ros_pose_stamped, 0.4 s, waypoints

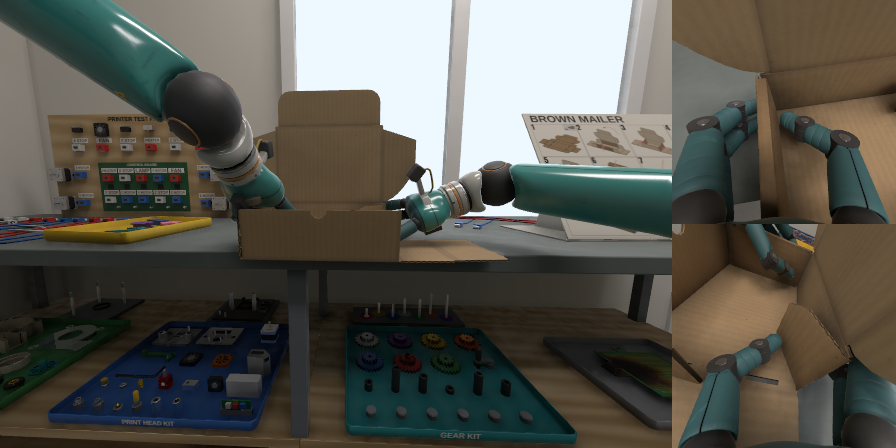R 633 -30 817, 6 93 -37, 94 8 35, 26, tips 0 -11 143, 12 38 147, -12 26 148. L 632 126 830, 78 -9 -62, -19 -98 -10, 17, tips 0 4 138, 12 -30 146, -12 -30 146. Base. Head 2 8. Camera 178 4 897, 99 3 -14, 3 -100 0
right_pose: {position: {x: 0.6330, y: -0.0303, z: 0.8169}, orientation: {x: -0.487, y: -0.670, z: -0.474, w: 0.297}}
right_gripper: {position: 0.0256}
right_thumb: {thumb_x: 0.0000, thumb_y: -0.0109, thumb_z: 0.1430}
right_index: {index_x: 0.0115, index_y: 0.0376, index_z: 0.1469}
right_middle: {middle_x: -0.0115, middle_y: 0.0260, middle_z: 0.1481}
left_pose: {position: {x: 0.6322, y: 0.1261, z: 0.8301}, orientation: {x: -0.893, y: 0.107, z: -0.436, w: 0.001}}
left_gripper: {position: 0.0169}
left_thumb: {thumb_x: 0.0000, thumb_y: 0.0043, thumb_z: 0.1383}
left_index: {index_x: 0.0115, index_y: -0.0297, index_z: 0.1461}
left_middle: {middle_x: -0.0115, middle_y: -0.0296, middle_z: 0.1464}
base: {forward: 0.0000, left: 0.0000, turn_left: 0.000}
head: {pan: 0.035, tilt: 0.140}

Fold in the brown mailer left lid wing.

right_pose: {position: {x: 0.6341, y: -0.0344, z: 0.8037}, orientation: {x: -0.492, y: -0.675, z: -0.465, w: 0.293}}
right_gripper: {position: 0.0275}
right_thumb: {thumb_x: 0.0000, thumb_y: -0.0167, thumb_z: 0.1450}
right_index: {index_x: 0.0115, index_y: 0.0366, index_z: 0.1468}
right_middle: {middle_x: -0.0115, middle_y: 0.0179, middle_z: 0.1458}
left_pose: {position: {x: 0.6208, y: 0.1347, z: 0.9052}, orientation: {x: -0.888, y: 0.138, z: -0.438, w: -0.014}}
left_gripper: {position: 0.0517}
left_thumb: {thumb_x: 0.0000, thumb_y: 0.0355, thumb_z: 0.1459}
left_index: {index_x: 0.0115, index_y: -0.0341, index_z: 0.1469}
left_middle: {middle_x: -0.0115, middle_y: -0.0339, middle_z: 0.1473}
base: {forward: 0.0001, left: 0.0000, turn_left: 0.000}
head: {pan: 0.034, tilt: 0.139}
